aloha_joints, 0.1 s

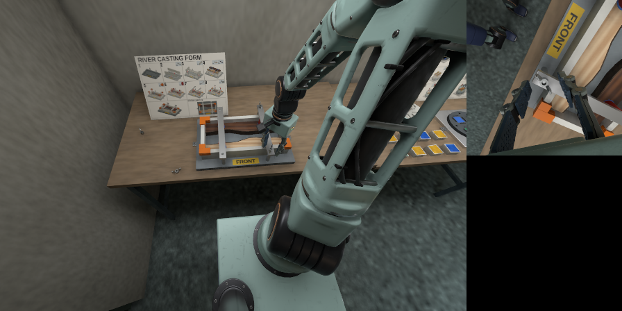R joints 26 21 18 130 -13 30 -131, 384 -61 963, 0 0 -100, 73 69 0, 54. Torso joints 430. Base. Head -5 58. Camera -11 129 1552, 53 -5 -85, -9 -100 0
[0.459, 0.372, 0.322, 2.271, -0.234, 0.529, -2.281, 0.39, 0.430, 0.000, 0.000, 0.000, -0.086, 1.011]

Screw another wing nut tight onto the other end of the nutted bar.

[0.458, 0.372, 0.322, 2.271, -0.234, 0.529, -2.280, 0.10, 0.430, 0.000, 0.000, 0.000, -0.085, 1.011]
